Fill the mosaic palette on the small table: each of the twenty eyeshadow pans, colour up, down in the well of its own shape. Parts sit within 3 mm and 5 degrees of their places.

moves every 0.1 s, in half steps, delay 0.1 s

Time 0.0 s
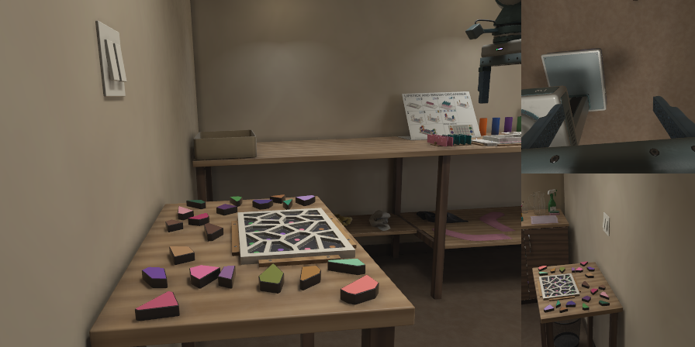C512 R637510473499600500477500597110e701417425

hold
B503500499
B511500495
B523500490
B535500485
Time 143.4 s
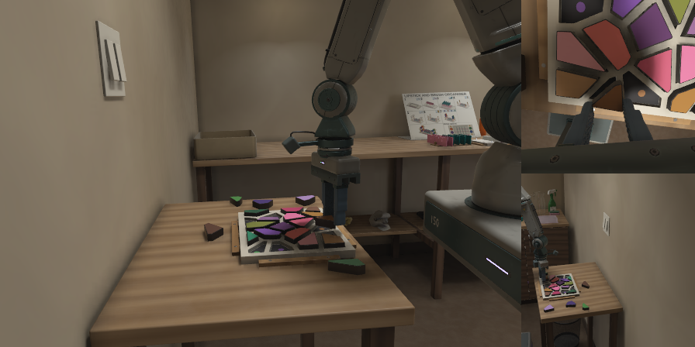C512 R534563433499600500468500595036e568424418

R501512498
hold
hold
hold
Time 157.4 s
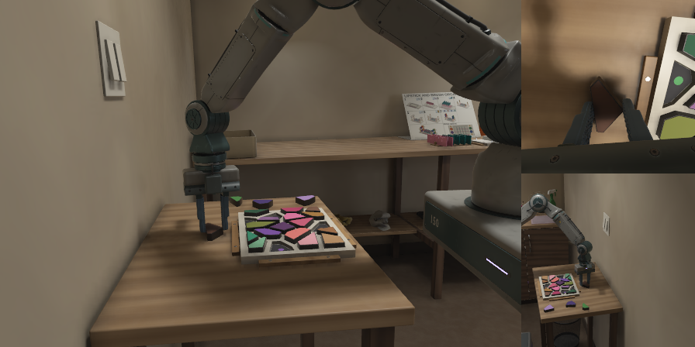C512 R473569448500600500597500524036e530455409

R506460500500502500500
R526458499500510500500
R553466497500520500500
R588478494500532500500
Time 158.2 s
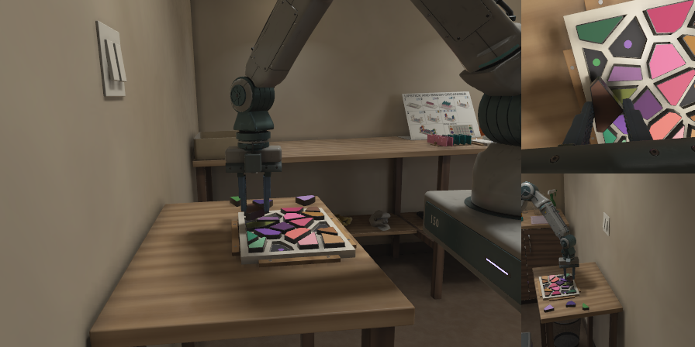C512 R499559446499600500600501492036e546438405

R628506492499546497500
R597514495501536498500
R563522497501524498500
R533524498500512500500
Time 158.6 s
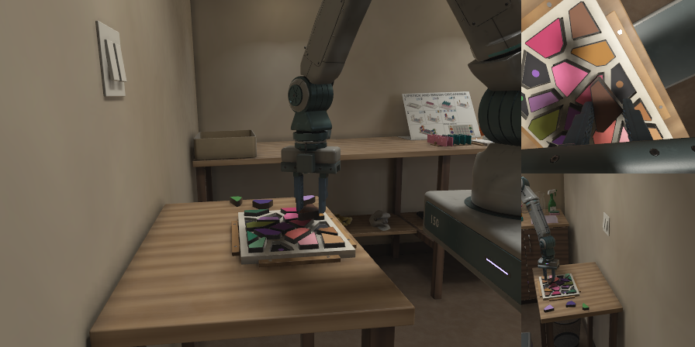C512 R526560444499600500591501459036e558430404

R513520501500504500500
R502512501
hold
hold
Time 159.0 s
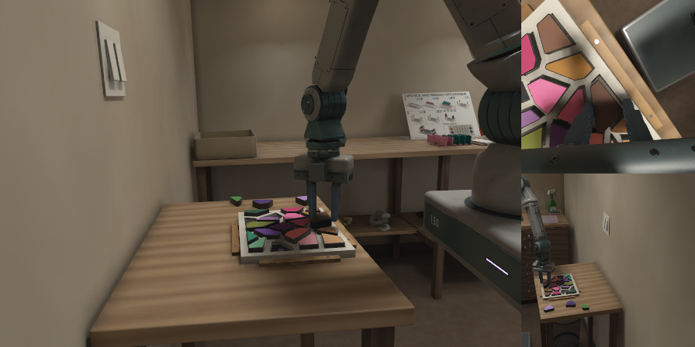C512 R530565443499600500589501454036e556431406

hold
hold
hold
R502502501
R502508501500502500500
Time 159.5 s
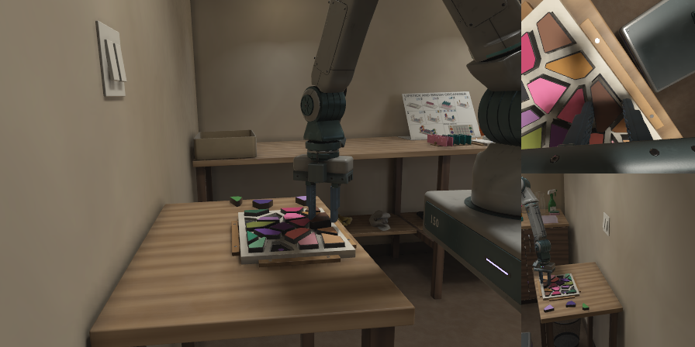C512 R530565443499600500589501454036e556431406

R500510500
R500510500
R501508498
R501508498
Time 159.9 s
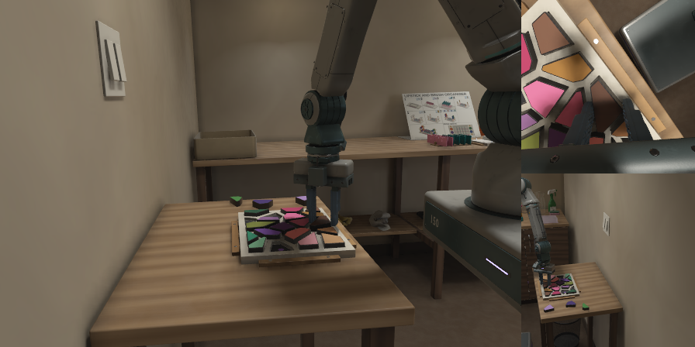C512 R530567443500600500589501454036e555432407

R500508500
hold
R500500500
hold
hold
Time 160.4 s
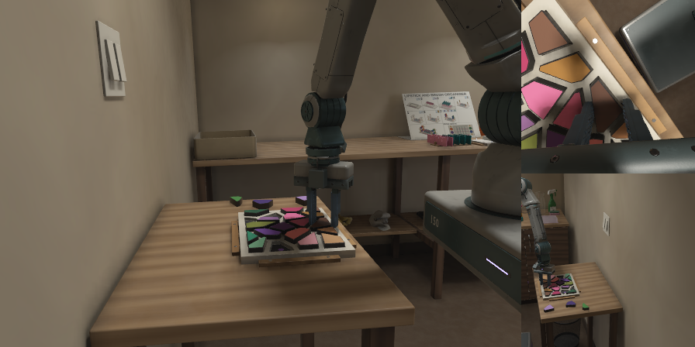C512 R530567443499600500589501454036e554432407

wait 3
R500500500500500500510
hold
R497498501
R497490501
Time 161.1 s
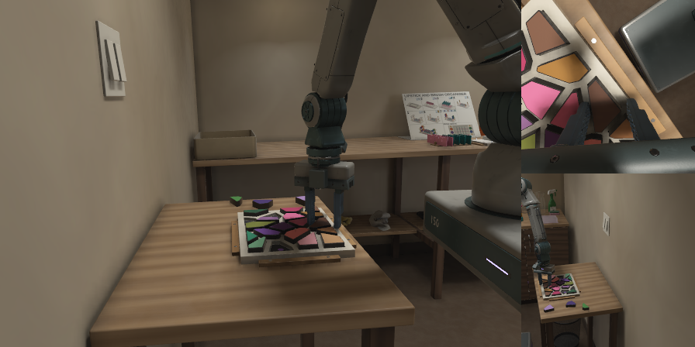C512 R531568443500600500589500454045e554432407

R497480503
R495466509500496500493
R486460518500492500500
R472466539500486500500
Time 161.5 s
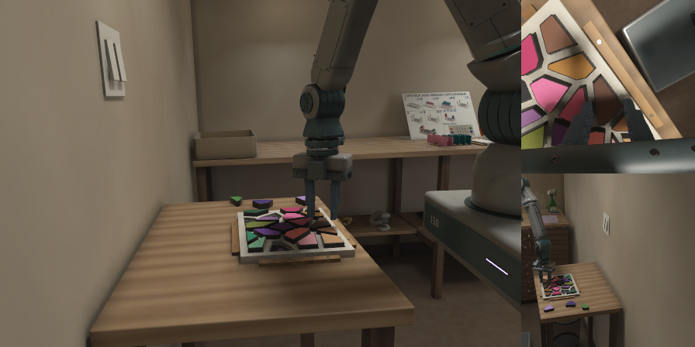C512 R529561445500600500590500456038e558430406

R453476561500476500500
R437490585500468500500
R427498598500462500500
R421502602500458500500
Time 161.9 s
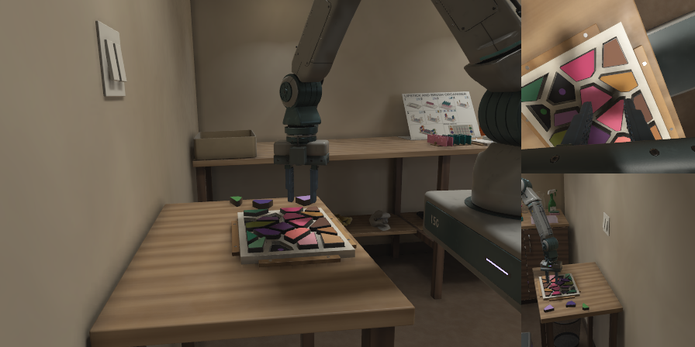C512 R519558459500600500596500473038e554432410

R419500604499458502500
R421500604499458502500
R420502606499458502500
R420502606500458500500
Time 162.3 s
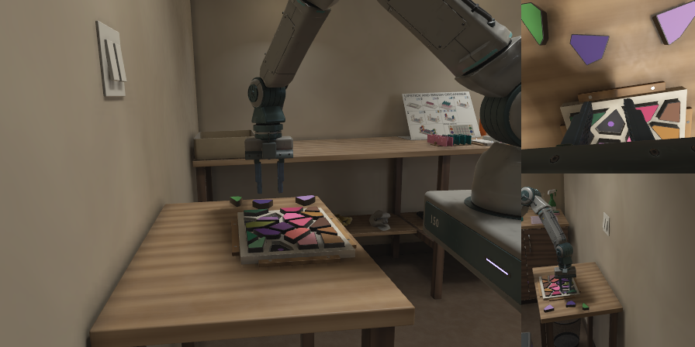C512 R502558482500600499600500505038e543443425

R423502603502460501500
R430504593501464503500
R440504577501468503500
R457504554499478502500
